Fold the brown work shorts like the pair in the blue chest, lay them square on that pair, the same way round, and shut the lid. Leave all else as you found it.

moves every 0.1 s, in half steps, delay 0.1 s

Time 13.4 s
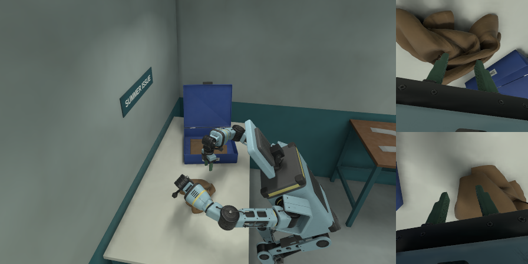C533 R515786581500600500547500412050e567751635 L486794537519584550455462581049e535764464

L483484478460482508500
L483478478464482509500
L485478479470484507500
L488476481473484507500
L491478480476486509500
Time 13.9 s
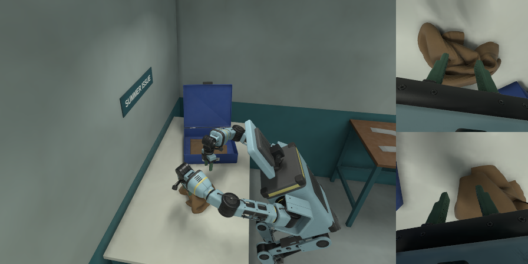C533 R515786581500600500547500412050e567751635 L482790532508598520443488581049e536754475

L493478484479488508500
L495480485482490506500
L496484491488492504500
L495488492492494505500
L499492495495496501500
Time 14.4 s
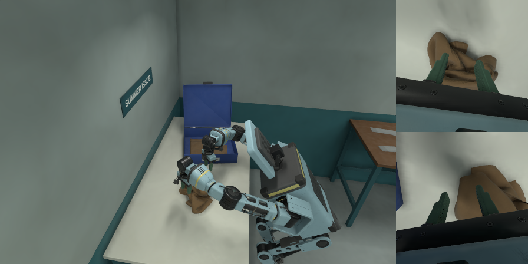C533 R515786581500600500547500412050e567751635 L480785528501600502435499576049e538749481

L499496497497498501500
hold
hold
L505532503500500500496
L509564508500498500491
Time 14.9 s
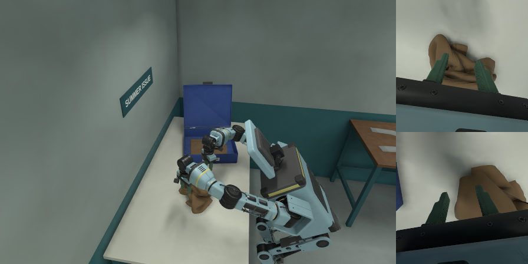C533 R515786581500600500547500412050e567751635 L479783527500600500433500575049e538748481

L509578508
L509574508500498500496
L510574506
L511574509
L511572509
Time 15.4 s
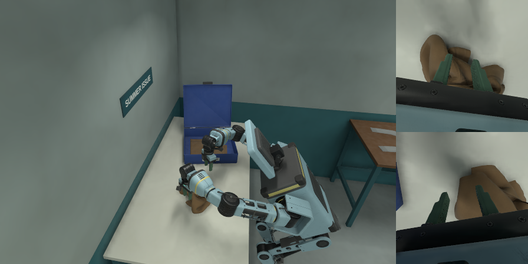C533 R515786581500600500547500412050e567751635 L482802529500600500432500574036e536756475

L511566509
L508540507
L503514502
hold
hold
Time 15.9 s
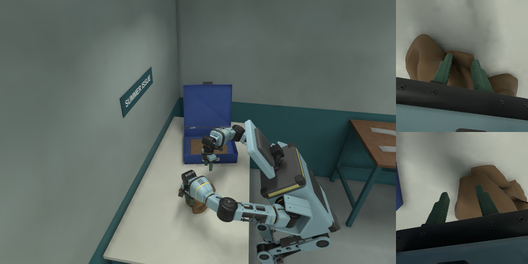C533 R515786581500600500547500412050e567751635 L484815531500600500432500574036e534762473

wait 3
L498504499
L498508499
L500510500
L500510500
L498512499
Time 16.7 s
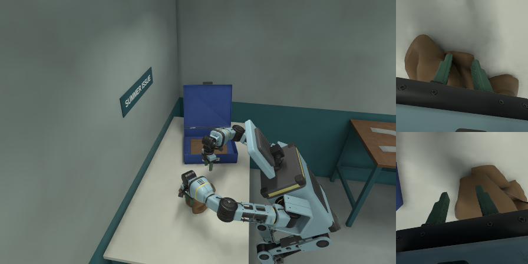C533 R515786581500600500547500412050e567751635 L484816531500600500432500574036e534762473

L498516499
L500500500
hold
hold
hold
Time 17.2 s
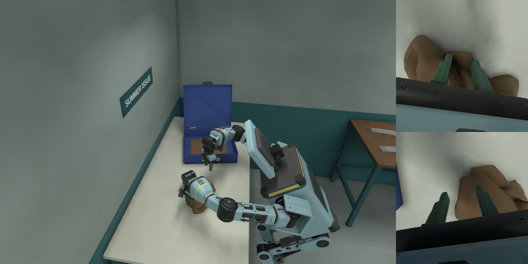C533 R515786581500600500547500412050e567751635 L484816531500600500432500573036e534763473

hold
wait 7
L497494498503498499500
L493486496503496499500
L491482495500494500500
L491486495500494500500
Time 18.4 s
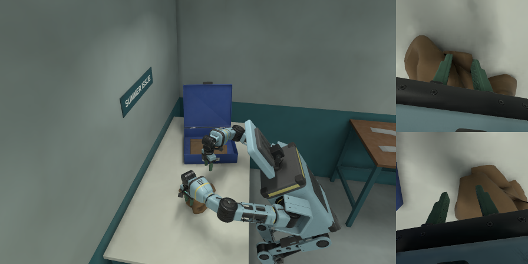C533 R515786581500600500547500412050e567751635 L483814530500600501431500573036e534762473

L488500500500496500500
L488514504500496500500
L492514505
L497506501
hold
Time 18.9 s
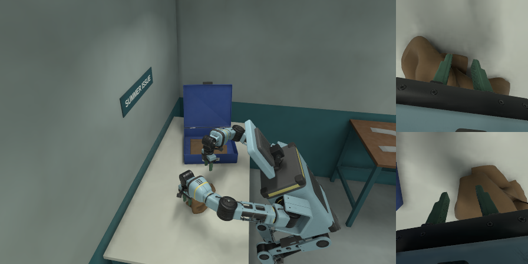C533 R515786581500600500547500412050e567751635 L481815530501600501428500570036e534763475

hold
hold
L499502502
L501506503
L501508503
L501508503499500502500
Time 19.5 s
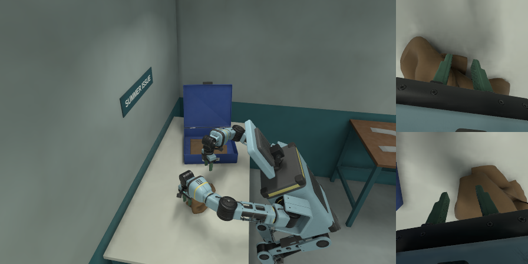C533 R515786581500600500547500412050e567751635 L481815531500600501428500570036e534763475

L501506503
L502506504
L501508503
L502510501
L500510500
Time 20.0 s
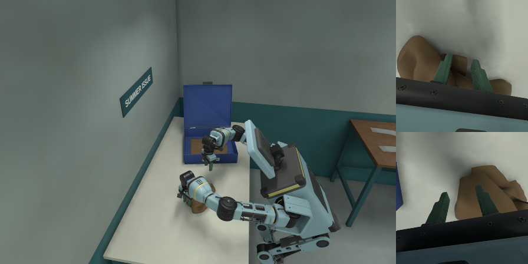C533 R515786581500600500547500412050e567751635 L481817531500600500428500570036e534764476

L500510500
L500510500
L500510500
L500500500
hold
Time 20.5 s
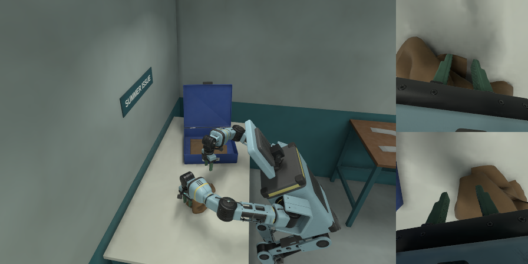C533 R515786581500600500547500412050e567751635 L481818531500600500428500570036e534764475

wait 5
L500502500
L500504500
L500506500
hold
hold
L500506500500500500495
hold
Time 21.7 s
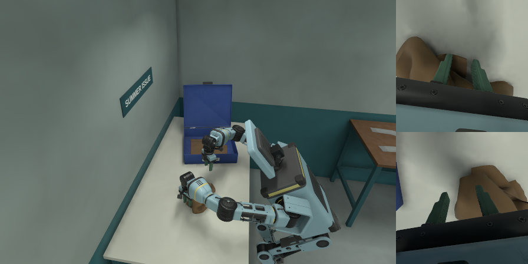C533 R515786581500600500547500412050e567751635 L481818531500600500428500570036e534764475

L499508502500500500492
hold
L499506502500500500497
hold
L499506502500500500497
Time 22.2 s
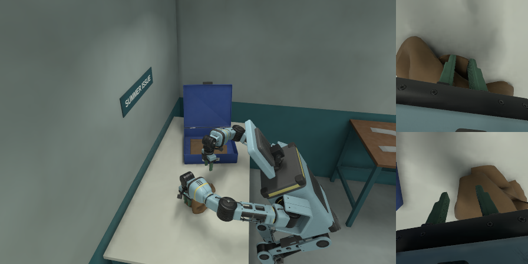C533 R515786581500600500547500412050e567751635 L481818531500600500428500570023e534765476

hold
L500506500502500501494
hold
L498508499500500500494
hold
